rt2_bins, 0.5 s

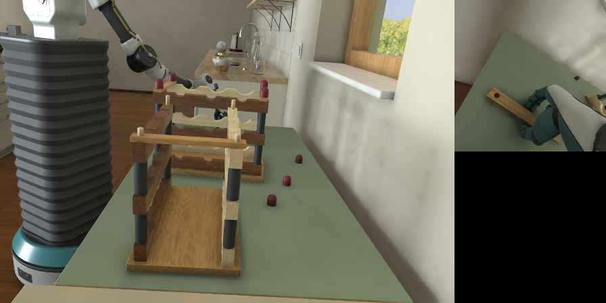R 414 -562 15, 0 0 -100, 15 -99 0, 39, tips 15 20 124, 24 73 126, 6 74 125, -10 40 66, -21 40 59. Base. Camera -1038 -1382 455, 83 45 -32, 50 -87 7

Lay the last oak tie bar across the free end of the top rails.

0 128 128 128 128 128 128 178 128 132 128 128 122 128 128 124 128 128 128 128 128 128 128 128 128 128
